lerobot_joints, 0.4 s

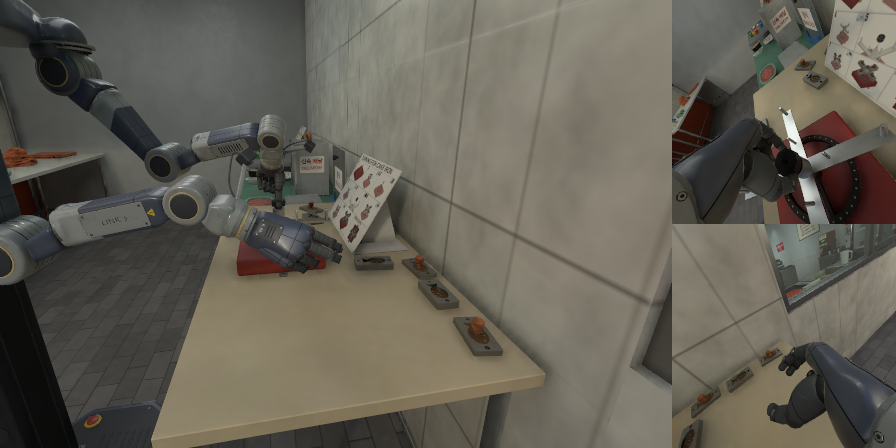R joints 3 15 5 87 3 -39 63, 639 -238 200, 65 49 -57, 60 -80 0, 51, tips 15 14 124, 24 79 125, 6 79 125, -10 41 66, -21 39 60. L joints -11 48 -9 54 -30 -113 102, 571 191 178, 1 -1 -100, 8 -100 1, 20, tips 16 -22 124, 16 -70 125, 7 -43 71, -10 -40 63, -21 -40 57. Torso joints 701. Base. Camera 554 -804 443, 18 93 -33, 98 -19 0
{"right_j1.pos": 3.1, "right_j2.pos": 15.2, "right_j3.pos": 5.2, "right_j4.pos": 86.7, "right_j5.pos": 2.6, "right_j6.pos": -39.1, "right_j7.pos": 62.9, "right_grip.pos": 53, "right_thumb_x.pos": 14.9, "right_thumb_y.pos": 13.8, "right_thumb_z.pos": 124.5, "right_index_x.pos": 23.8, "right_index_y.pos": 79.3, "right_index_z.pos": 125.4, "right_middle_x.pos": 6.2, "right_middle_y.pos": 79.5, "right_middle_z.pos": 125.4, "right_ring_x.pos": -9.8, "right_ring_y.pos": 40.5, "right_ring_z.pos": 66.2, "right_little_x.pos": -21.0, "right_little_y.pos": 39.4, "right_little_z.pos": 59.7, "left_j1.pos": -11.1, "left_j2.pos": 48.0, "left_j3.pos": -8.9, "left_j4.pos": 54.3, "left_j5.pos": -29.9, "left_j6.pos": -112.7, "left_j7.pos": 101.9, "left_grip.pos": 21, "left_thumb_x.pos": 15.6, "left_thumb_y.pos": -21.9, "left_thumb_z.pos": 123.8, "left_index_x.pos": 15.9, "left_index_y.pos": -70.4, "left_index_z.pos": 124.8, "left_middle_x.pos": 6.6, "left_middle_y.pos": -43.1, "left_middle_z.pos": 70.9, "left_ring_x.pos": -9.5, "left_ring_y.pos": -40.1, "left_ring_z.pos": 63.4, "left_little_x.pos": -20.8, "left_little_y.pos": -39.9, "left_little_z.pos": 56.5, "t1.pos": 701.4, "forward.pos": 0.0, "left.pos": 0.0, "turn_left.pos": 0.0}

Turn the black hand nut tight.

{"right_j1.pos": 3.1, "right_j2.pos": 15.1, "right_j3.pos": 5.1, "right_j4.pos": 86.8, "right_j5.pos": 2.5, "right_j6.pos": -39.1, "right_j7.pos": 62.9, "right_grip.pos": 53, "right_thumb_x.pos": 15.0, "right_thumb_y.pos": 13.4, "right_thumb_z.pos": 124.7, "right_index_x.pos": 23.8, "right_index_y.pos": 79.1, "right_index_z.pos": 125.4, "right_middle_x.pos": 6.2, "right_middle_y.pos": 79.1, "right_middle_z.pos": 125.5, "right_ring_x.pos": -9.8, "right_ring_y.pos": 40.5, "right_ring_z.pos": 66.3, "right_little_x.pos": -20.7, "right_little_y.pos": 39.5, "right_little_z.pos": 59.8, "left_j1.pos": -8.0, "left_j2.pos": 41.7, "left_j3.pos": -13.0, "left_j4.pos": 65.5, "left_j5.pos": -29.0, "left_j6.pos": -107.1, "left_j7.pos": 87.0, "left_grip.pos": 5, "left_thumb_x.pos": 16.8, "left_thumb_y.pos": -38.7, "left_thumb_z.pos": 120.1, "left_index_x.pos": 17.5, "left_index_y.pos": -55.3, "left_index_z.pos": 121.4, "left_middle_x.pos": 6.4, "left_middle_y.pos": -43.2, "left_middle_z.pos": 65.9, "left_ring_x.pos": -9.5, "left_ring_y.pos": -40.0, "left_ring_z.pos": 58.5, "left_little_x.pos": -20.9, "left_little_y.pos": -39.9, "left_little_z.pos": 54.0, "t1.pos": 701.4, "forward.pos": 0.0, "left.pos": 0.1, "turn_left.pos": 0.0}
